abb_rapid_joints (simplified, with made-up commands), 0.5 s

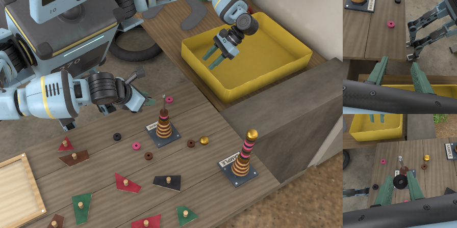R joints 145 30 -101 93 -44 53 -37, 525 8 247, 0 70 -71, 100 0 0, 28. L joints 142 73 -117 87 140 -93 80, 443 390 116, -27 -65 -71, -93 37 1, 48. Torso joints 356. Base. Camera 1081 -413 1033, -46 43 -78, 67 74 1
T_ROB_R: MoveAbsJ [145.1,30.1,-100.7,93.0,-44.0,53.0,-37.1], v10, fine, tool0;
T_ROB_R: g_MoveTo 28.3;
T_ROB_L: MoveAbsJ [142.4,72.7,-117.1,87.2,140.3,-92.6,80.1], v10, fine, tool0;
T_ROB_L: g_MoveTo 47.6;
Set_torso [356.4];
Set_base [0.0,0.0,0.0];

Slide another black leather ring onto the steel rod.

T_ROB_R: MoveAbsJ [144.9,24.6,-99.9,87.7,-43.3,53.2,-37.2], v80, fine, tool0;
T_ROB_R: g_MoveTo 19.4;
T_ROB_L: MoveAbsJ [142.4,72.7,-117.1,87.2,140.4,-92.6,80.0], v10, fine, tool0;
Set_base [-0.1,0.0,0.0];
